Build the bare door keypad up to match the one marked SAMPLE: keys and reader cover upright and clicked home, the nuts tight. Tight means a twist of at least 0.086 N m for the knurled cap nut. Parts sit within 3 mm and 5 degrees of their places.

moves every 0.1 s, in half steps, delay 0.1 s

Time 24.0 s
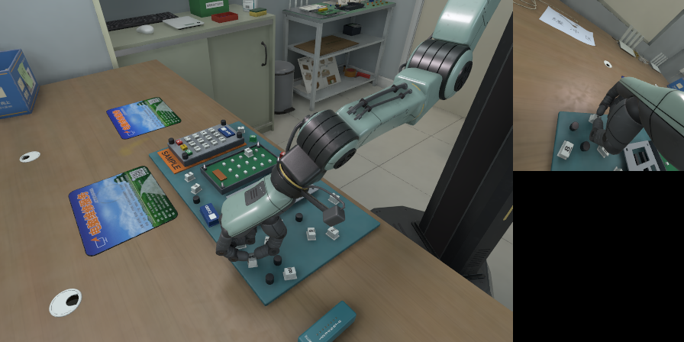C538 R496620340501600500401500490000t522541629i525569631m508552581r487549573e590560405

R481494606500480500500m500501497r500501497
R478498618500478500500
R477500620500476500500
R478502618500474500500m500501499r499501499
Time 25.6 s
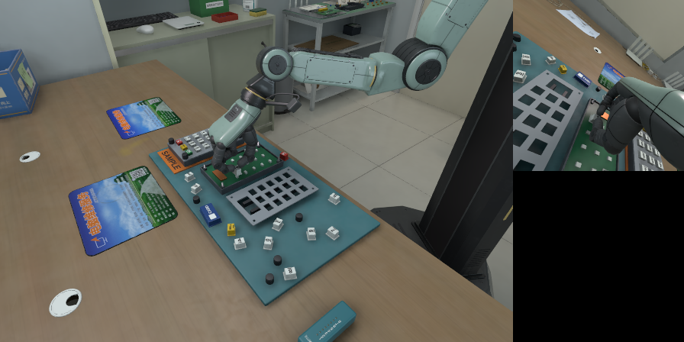C538 R486619404500600500414500448001t522541629i525569631m508554577r486551568e594568435

R499508497
R499506497
R500506500
R500508500
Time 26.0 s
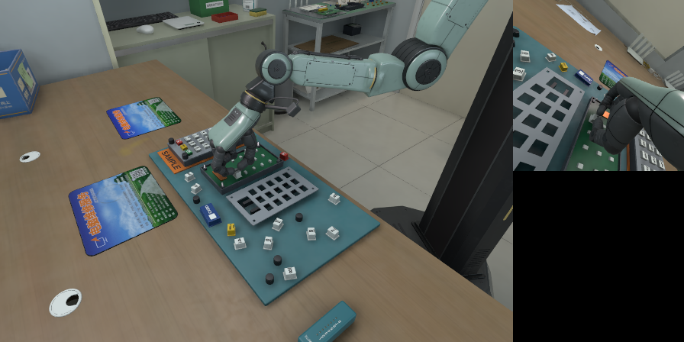C538 R486621403500600503414502449001t522541629i525569631m508554577r486551568e594568434

R500510500
R500512500
R500514500
R502518501
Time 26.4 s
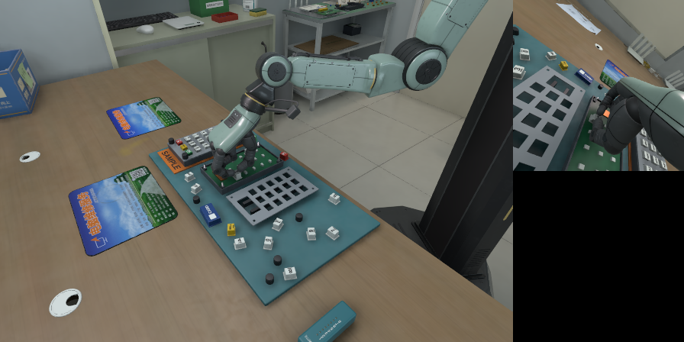C538 R485622403500600502414501449001t522541629i525569631m508554577r486551568e594568434

hold
R501516498
hold
hold
R502508501t500504500i500497499
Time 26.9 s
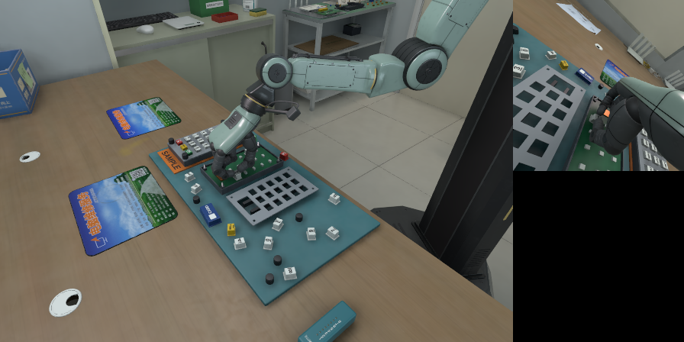C538 R485623403500600502414501449002t522541628i525569630m508554577r486551568e594568434

R502502501t500501500i500499500
R500500500t500499500i500500499
R500498500i500501500
R500490500t500498500
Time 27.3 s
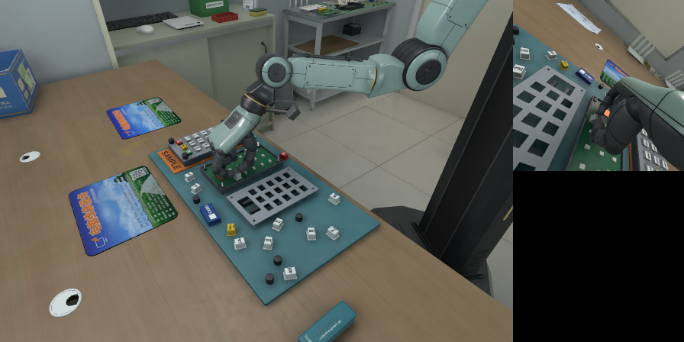C538 R485623403500600503414502449002t522541628i524569631m508554577r486551568e594568434

R501484498t500498500i500502500
R496484491t500495500i499506500m500499505r500498505
R490484478500502500500t501492502i499510500m500500507r500499506
R480484450499506502500t501492501i499509500m500500507r501499507
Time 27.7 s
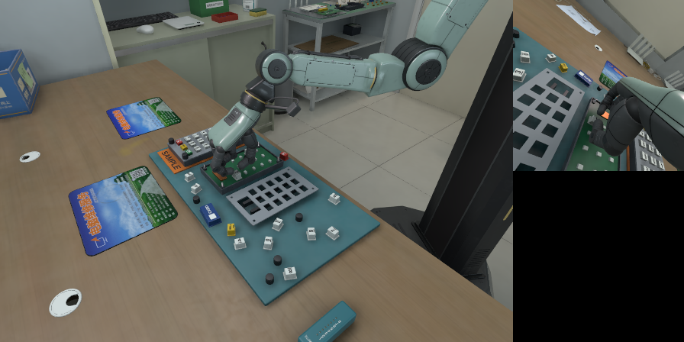C538 R485620402500600503414502449005t522538628i524572630m508554578r486550569e593568434

R468488423497508501500t500496500m500500507r501499506
R463492409498510499500m500499506r501499505
R461498407497510501500t500501500
R468508419497508501500r500500502
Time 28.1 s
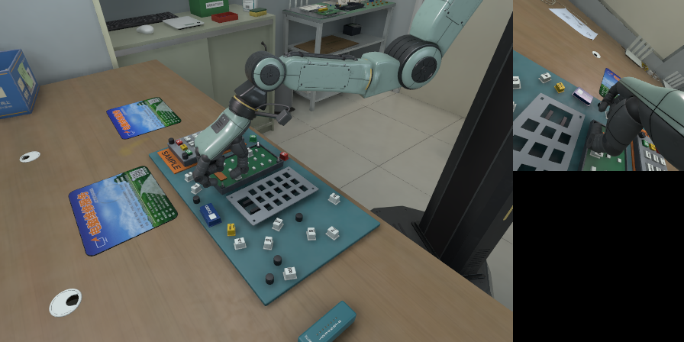C538 R479617387501600501411501454016t522531629i523580630m508553587r487548578e586564428

R475516438499506502500
R484524464499504502500
R494532487
R498530499
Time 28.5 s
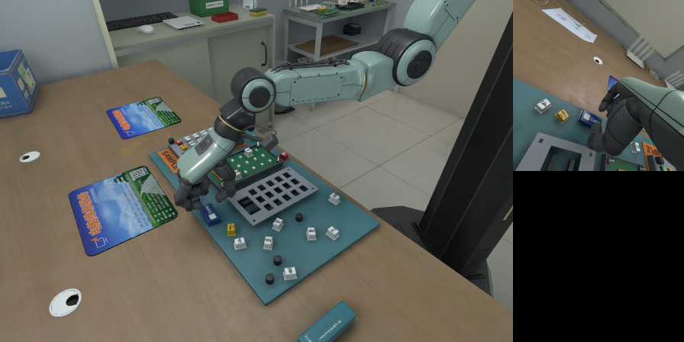C538 R473621373501600501409501458016t522532629i523581630m508552589r487548580e578559420

R502522501
R502512501499500502500
hold
hold
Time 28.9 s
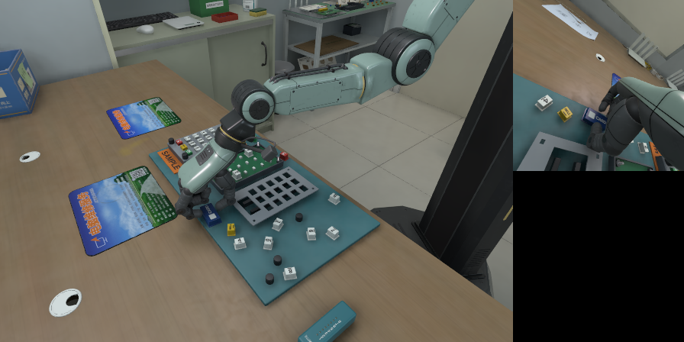C538 R472626373500600500409500459016t522532629i523581630m508552589r487548580e578558420

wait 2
Rt500502500i500498500
Rt500505500i500495500
hold
Ri501495500
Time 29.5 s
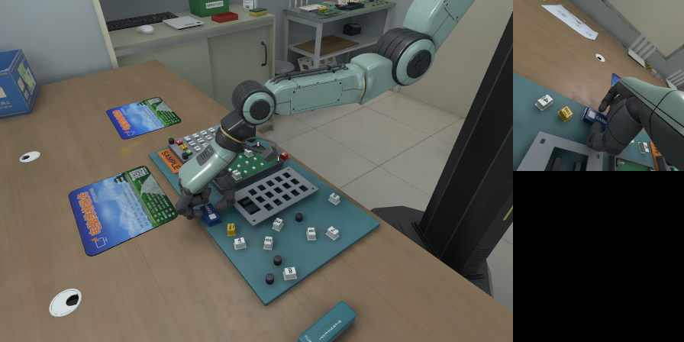C538 R472626373500600500409500459013t522533629i523579631m508552589r487548580e578559420

Rt500498500i500499500
Rt500500498i501497498m500500499r500500499
R500498500t500502498i500496498m500500496r500500496
R500488500t500504498i500496498
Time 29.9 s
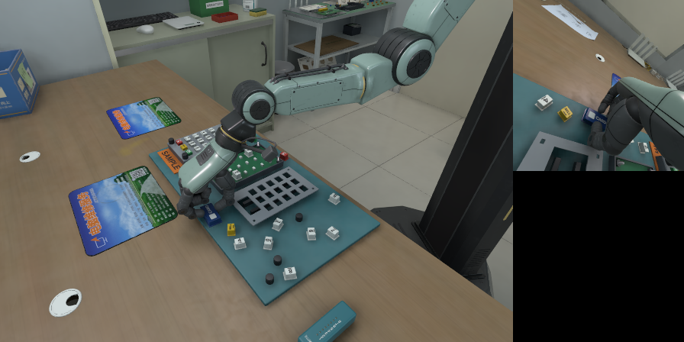C538 R472626373500600500409500459011t522534629i524576631m508552589r487548579e578559420

R499476502t500504499m500500496r500500496
R500466507m500500496r500500497
R502460520500498500500i501495498m500500496r500500497
R503468549500494500500m500500496r500500497
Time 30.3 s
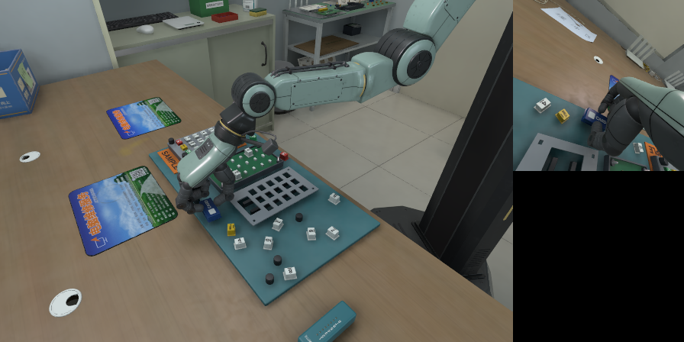C538 R472621374500600500409500459011t522534629i523576630m508553584r487549574e578559421

R504480578500492500500m500500496r500501497
R505492595500490500500
R504498599501488498500m500501497r500501498
R505506590499490497500
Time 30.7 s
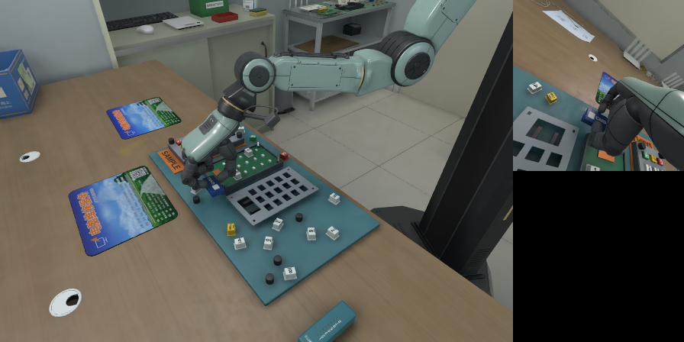C538 R473616389499600500412499453011t522534629i524576630m508553579r487549571e582562428

R501508574498492499500r499501498
R501512543
R501514517
R501512503503500499500
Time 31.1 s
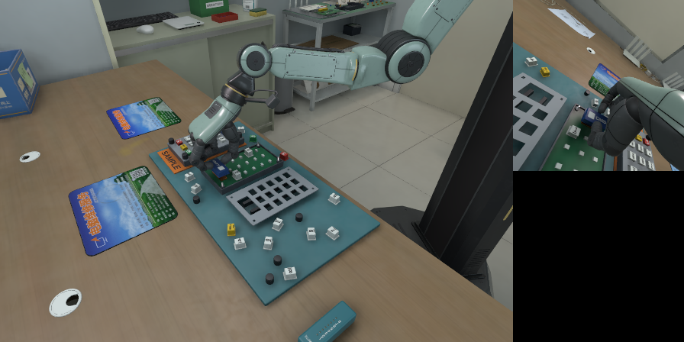C538 R474618405500600499415499448011t522534629i524576630m508554577r486550569e583564435

R500508500
R501504498
hold
R500500500
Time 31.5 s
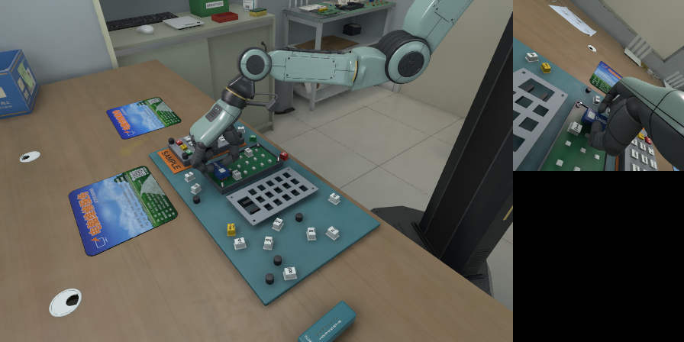C538 R475620405500600500415500448011t522534629i524576630m508554577r486551569e583564435

hold
hold
R498506499497500498500
R498510499496502495500
R497510501
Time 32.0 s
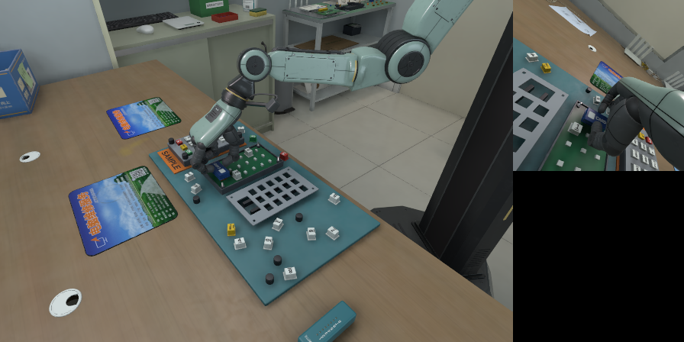C538 R475620405501600499415500448011t522534629i524576630m508554577r486551568e583563435

R499506502
R500504500
R500506500
R500510500
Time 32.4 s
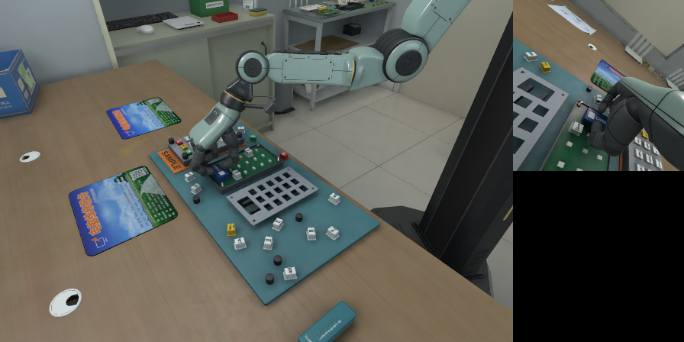C538 R474622405502600498414501449011t522534629i524576630m508554577r486551568e582563435

R500510500
R500514500
R500518500
R500516500
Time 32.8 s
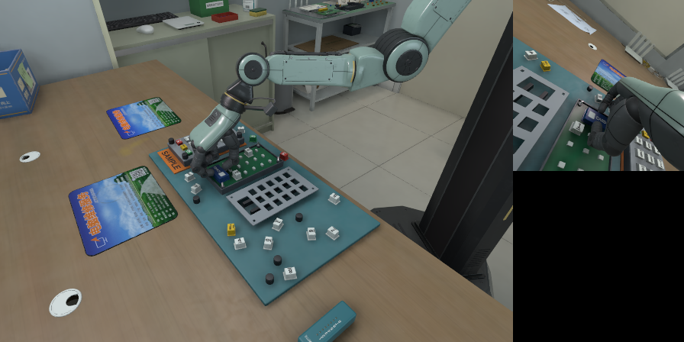C538 R474623405502600498414501449011t522534629i524576630m508554577r486551568e582563435

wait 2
R500508500t500502499i500498499
R500502500t500500501i500499500
R500500500t500499500i500501500
R500496500
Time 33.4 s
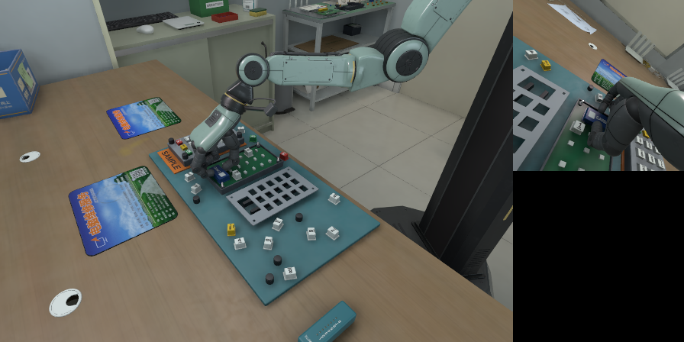C538 R474623405502600498414501449011t523534629i524576630m508554577r486551568e582563435

R500490500t500498500i500502500
R498486499i500503500m500499505r500499504
R496488495500496500500m500500507r500499506
R487490490500492500500m500500507r501498508
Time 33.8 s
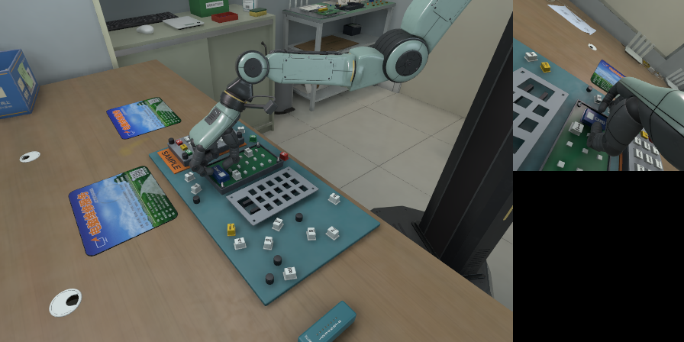C538 R474621405502600498414501449014t523532629i524578630m508553578r486550569e582563435

R473492479500482500500m500500507r501499506
R462496467501474503500i499501500m500499506r500499505
R458498465501472503500
R461500469501474503500
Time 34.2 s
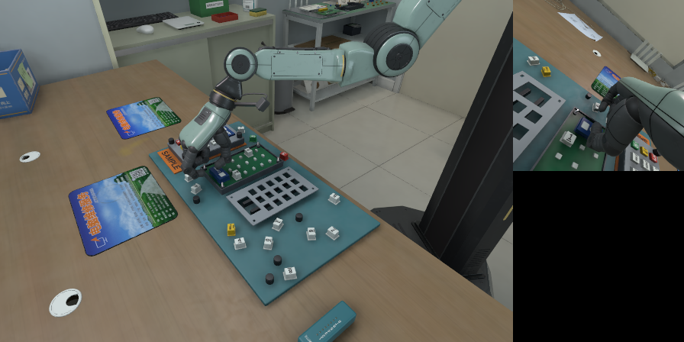C538 R469620400501600499422501438015t523532629i523580630m508553588r487548578e574558433

R468502475501480503500
R478510482501484503500
R489516488
R496520495
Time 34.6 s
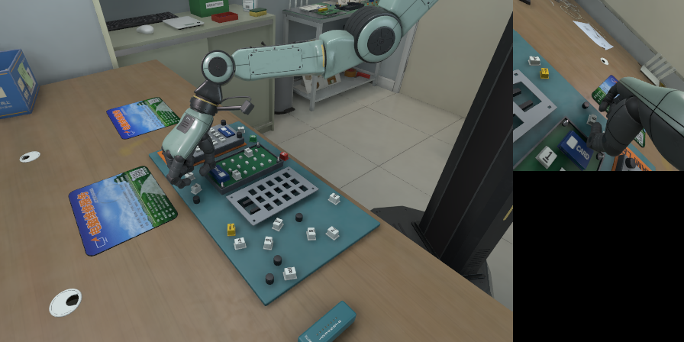C538 R462621395500600500433500426015t523532629i523581630m508552589r486548579e562549431

R500520500500498500500
R499514502
hold
hold
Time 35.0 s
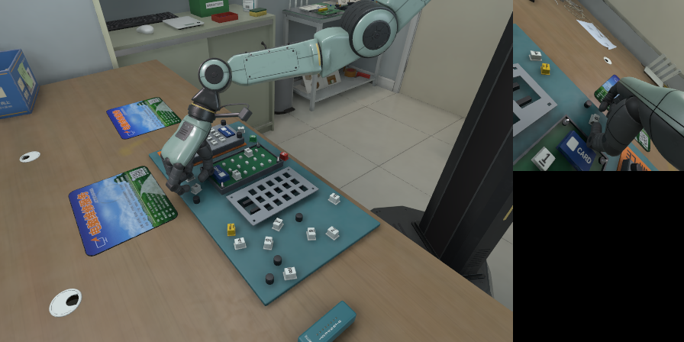C538 R461625394500600500434500425015t523532629i523581630m508552589r486548579e560547431

R503504499t499500500
hold
R502502501
R502492501
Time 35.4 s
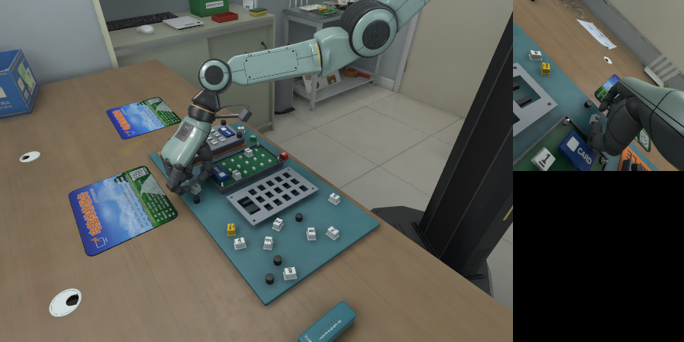C538 R461625394500600501434501425014t522533629i523581630m508552589r486548579e559547431

R502484501t500499500
R500486500
hold
R500498500
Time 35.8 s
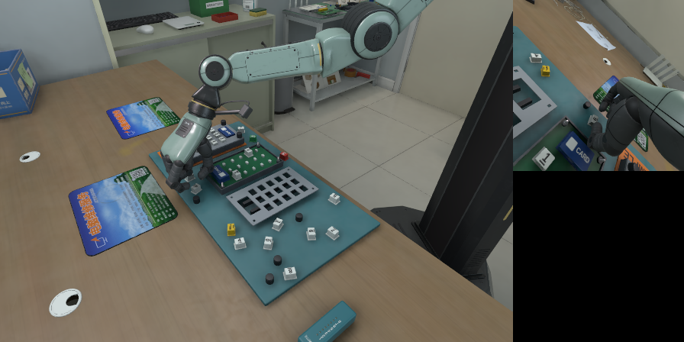C538 R461623394500600500434500425015t522532629i523581630m508552589r486548579e561548431

hold
Rt500502500i500499500
R498500499505502496500t501501500i500500501
R497502498510502492500t501504499i501496499m500500499r500500499
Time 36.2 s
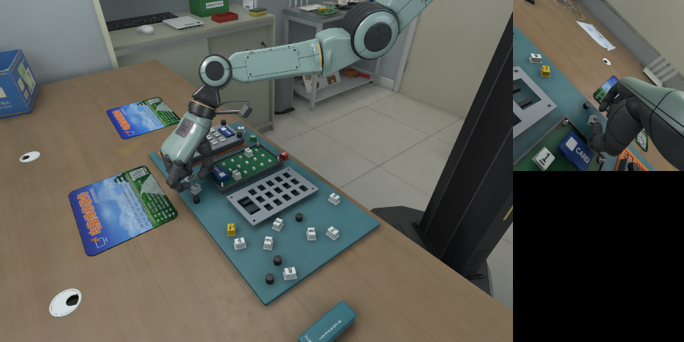C538 R461623394501600501434501425014t522533629i523580630m508552589r486548579e561548431

R497504498t501500500i500499500m500500501r500500501
R498508499504500498500t500501500i500499500
R500510500t500506498i501494498m500500498r500501499
R502512501t499500500i500499500m500501500r501500500
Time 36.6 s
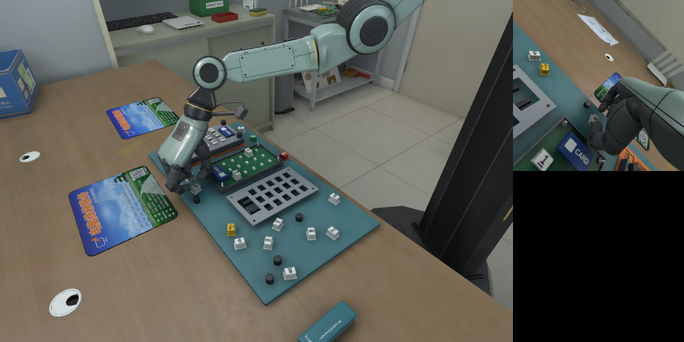C538 R461624394504600505434507425011t523535628i523579630m508552590r486548580e557544429

Rt500501500i500498500
Rt501505499i501495499m500500498r500500498
Rt500499500i500499500m500500501r499500500
Rt500498501i500502501r500500501
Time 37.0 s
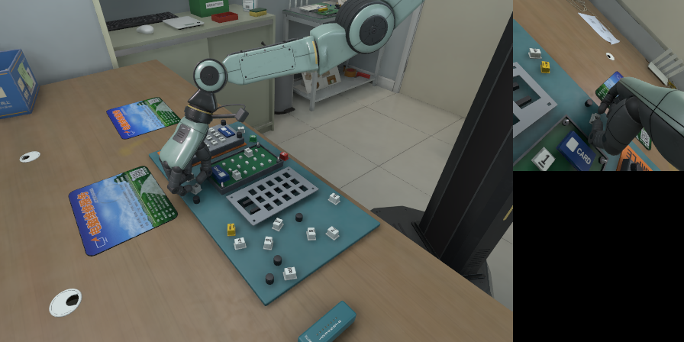C538 R461625394504600505434507425004t523539627i524573629m508553588r487548578e557544429

Rt500498501i500500501
Rt500503501i500496501
Rt500505500
Rt499505500i500495500
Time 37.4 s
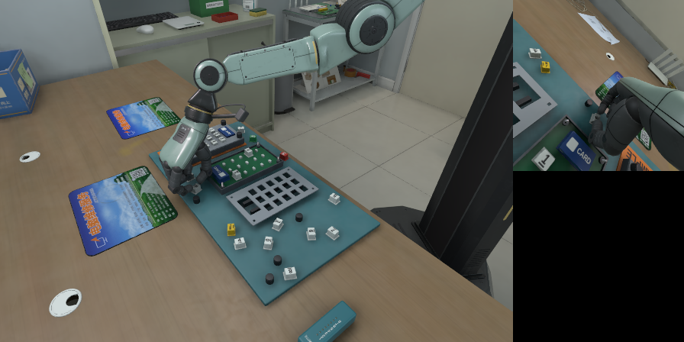C538 R461625394504600505434507425005t523539629i524572631m508553590r487548580e557544429

Rt500500499i500499499
Rt501502499i501497498m500500498r500500498
Rt501503498i501496497m500499496r500500496
hold
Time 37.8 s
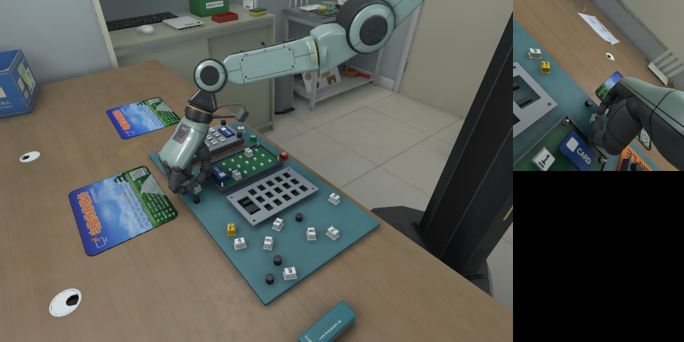C538 R461625394504600505434507425004t522539629i524572631m508553589r487548579e557544429

Rt500504498i500496498m500500496r500500496
Rm500500496r500500497
Rm500500496r500500497
R500498500m500500496r500500497
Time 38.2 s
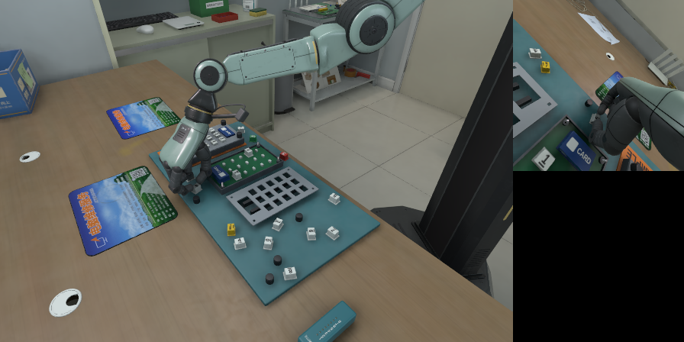C538 R461625394504600505434507425004t522539629i524571630m508552583r487548574e557544429

R500488500
R502478501t501505498m500500496r500501497
R503466502500504500500
R502460504500510500500
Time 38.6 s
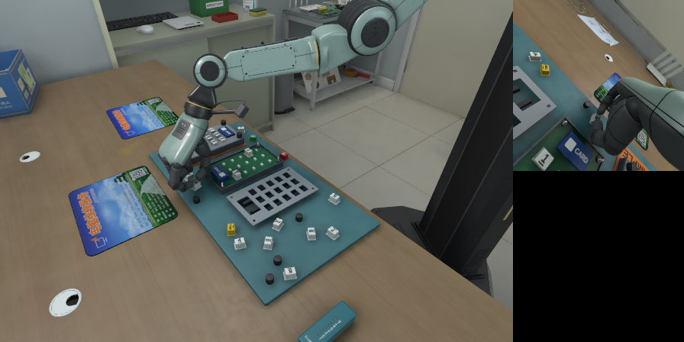C538 R461622395504600505433507426004t522539629i524571630m508552579r487549571e558545429

R508468510499522502500i501496499m500502499r499501498
R516482517497536501500
R521492523498548499500
R522498525500554500500
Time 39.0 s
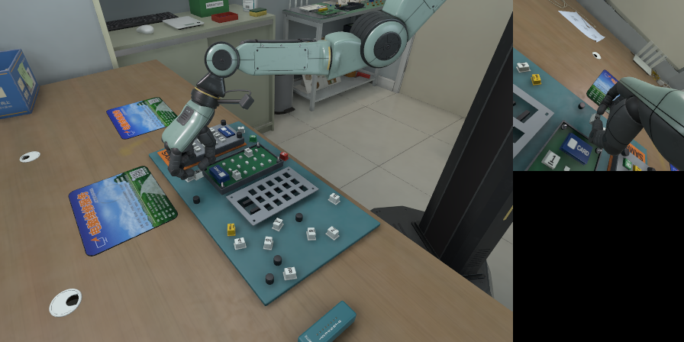C538 R463616397504600503419505442005t523539629i524571631m508554577r486550568e566552430

R524502526501556503500
R523502528501556503500
R524502529500556500500
R525502528500556500500
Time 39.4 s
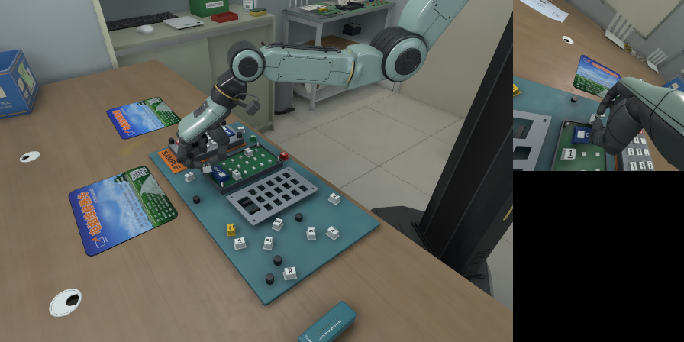C538 R469616403504600500402504481005t523539629i524571631m508554577r486550568e578560430

R524502526502558501500
R525500528502560501500
R526500530503564502500
R528502531503566502500
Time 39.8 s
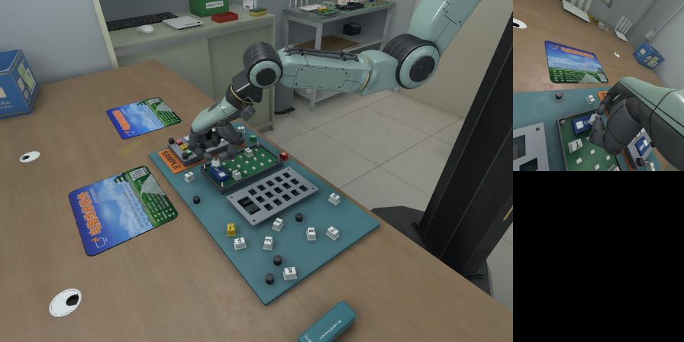C538 R474615409503600498404503526005t523539629i524571631m508554577r486550568e586564429

R528502534502570501500
R528504534503572499500
R528506531504568500500
R524508526504558500500
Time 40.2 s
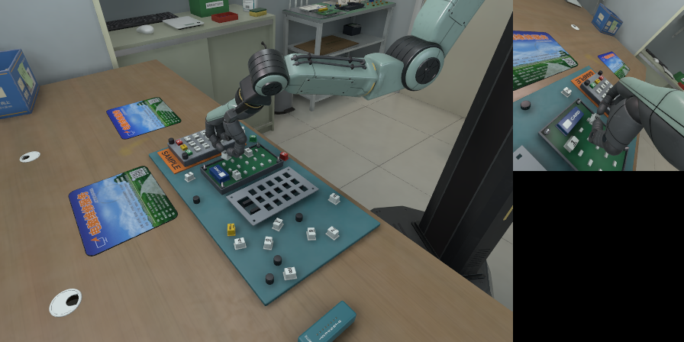C538 R481616417500600498430501572005t523539629i524571631m508554577r486550568e587564426

R514510516503536499500
R506514506
R502514501502502497500
R500510500
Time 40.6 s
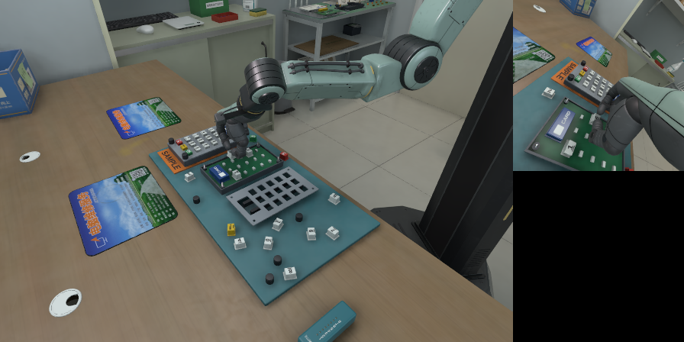C538 R483618420499600500448500585005t523539629i524571631m508554577r486550568e585563424

hold
R500502500500500500500
hold
hold
R500504500497502493500
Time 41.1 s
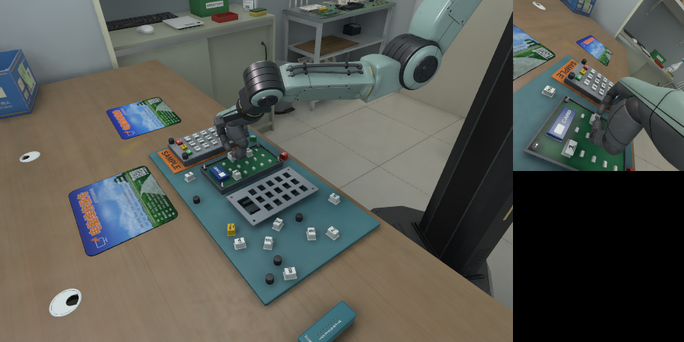C538 R483619420500600500448500585005t523539629i524571631m508554577r486550568e584563424

R499508502496504488500
R497506501496502491500
R499506502
R500506500
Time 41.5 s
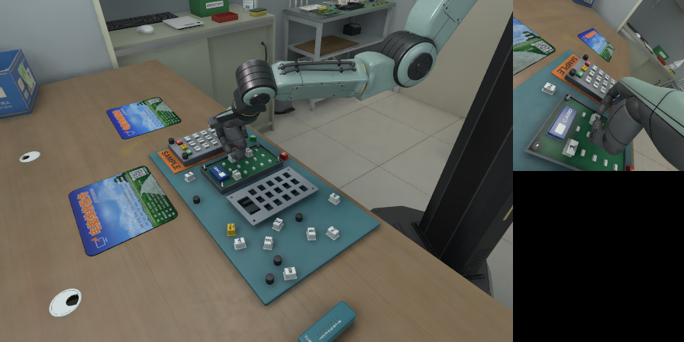C538 R483621420506600497449505586005t523539629i524571631m508554577r486550568e581561424

R500506500
R500510500
R500512500
R500514500
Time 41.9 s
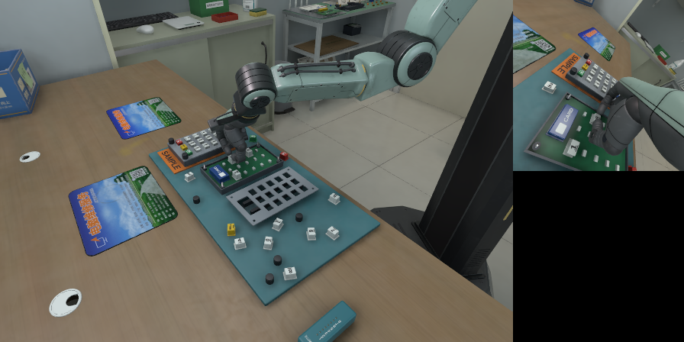C538 R483622420506600497449505586005t522539629i524571631m508554577r486550568e581561424

R500516500
hold
hold
R502508501t501503500i500497499r500501500
R502502501t500501500i500499500
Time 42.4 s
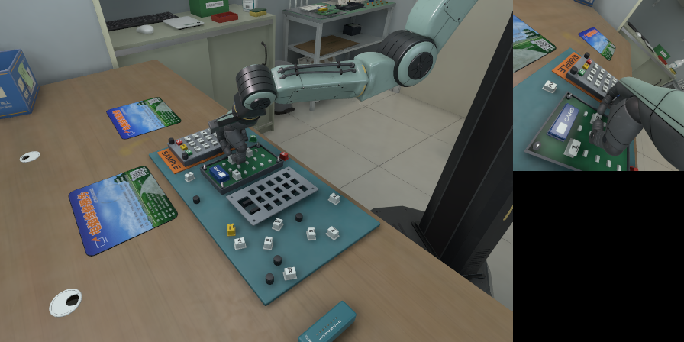C538 R483623420505600497449505586005t522539628i524572631m508554577r486550568e581561424

R500500500t500499500i500501500r500499500
R500498500r500499500
R502490501t500499500i500502500
R502484501t500498500
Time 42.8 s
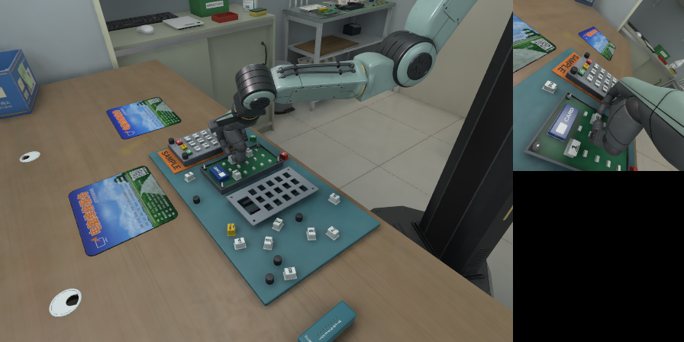C538 R483623420506600497449505586006t522538628i524572631m508554577r486550568e581561424

R501484510500504500500i499503500m500499505r500499504
R501484524500506500500t500499501m500498508r500499507
R504484554502510501500m500499509
R508486585502516504500m500500507r501500507
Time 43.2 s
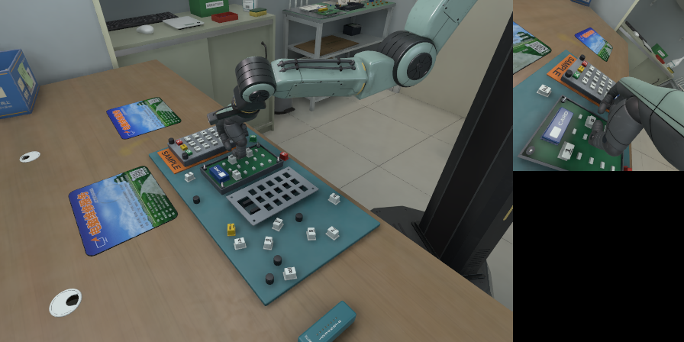C538 R484619422506600497451505587008t522537628i524575631m508553582r486549572e581561425

R510492601502520504500
R508498604502520504500
R509502602502520504500m499500501
R510506598504520505500r500500501
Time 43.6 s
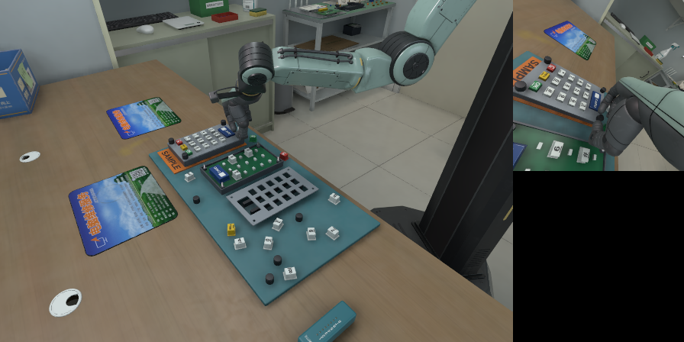C538 R486617443503600498464503593009t522536629i523576631m508553588r487549579e584564432

R507514580505516503500m500500501
R504520554503510502500
R502520527
R500516507502502501500
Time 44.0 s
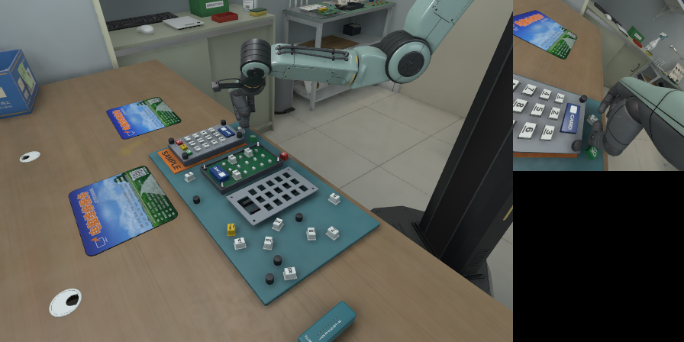C538 R487620461500600499475501597009t522536629i523576631m508553589r487549580e585564437

R501510498
R501504498
R500502500
hold
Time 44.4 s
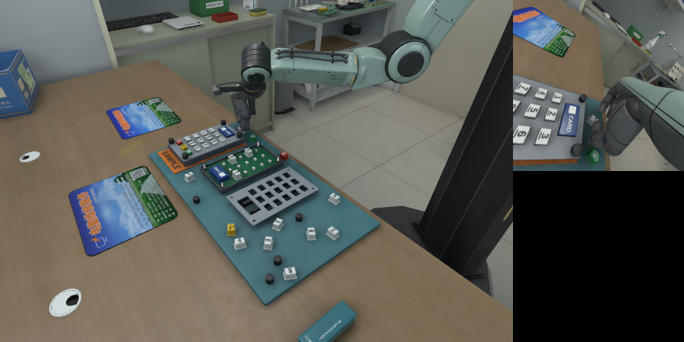C538 R488623462500600500476500597009t522536629i523576631m508553589r487549580e585565437

hold
hold
hold
R501510498
R501518498499500497500
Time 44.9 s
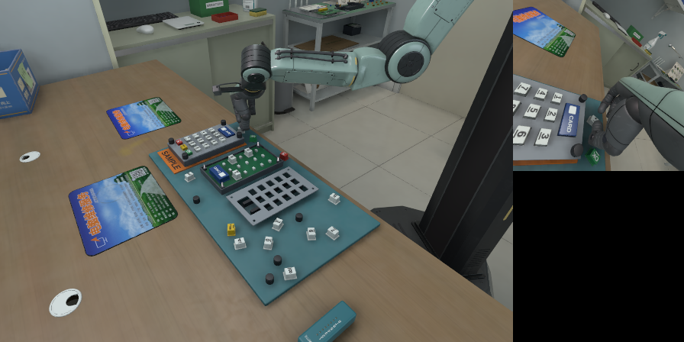C538 R487623462499600500476500597009t522536629i523576631m508553589r487549580e585565437

R501514498
R500504500
hold
hold
hold
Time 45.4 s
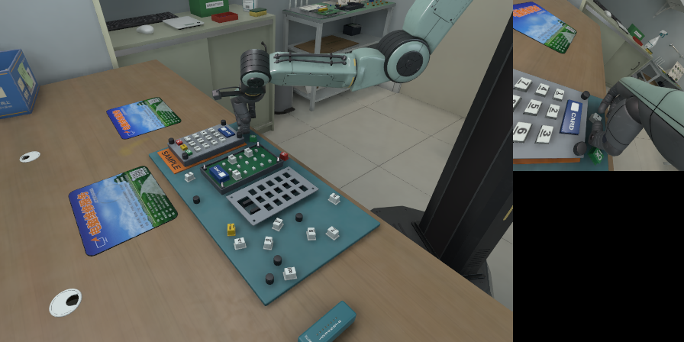C538 R488625462501600500476500597009t522536629i523576631m508553589r487549580e585564437

Rt500501500i500497499
Rt501505500i501494500
hold
Rt500503500i501495500
Rt500502500i501494500
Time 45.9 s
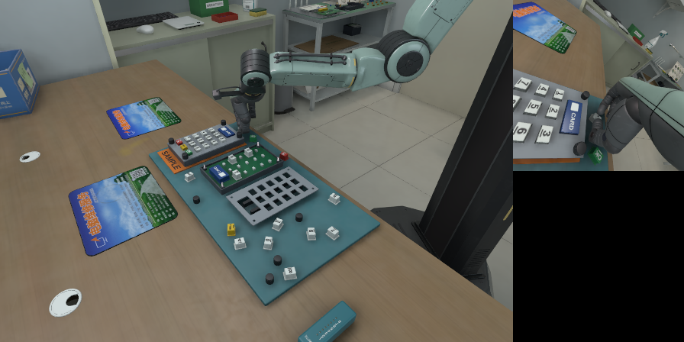C538 R488625462501600500476500597002t523541629i524571631m508553589r487549580e585564437

Rt500502500
Rt500499499i500499499
Rt500502498i500498497m500500498r500500498
Rt500503497i500497497m500499496r500500496
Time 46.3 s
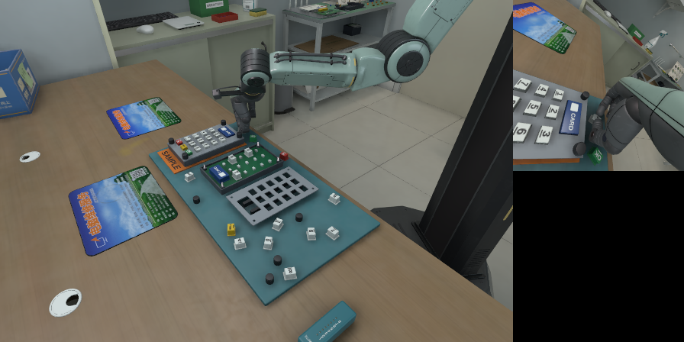C538 R488625462501600500476500597001t522540629i525568631m508553589r487549580e585564437

Rt501505498i501496498
Rm500500496r500500496
Rm500500496r500500497
Rm500500496r500500497
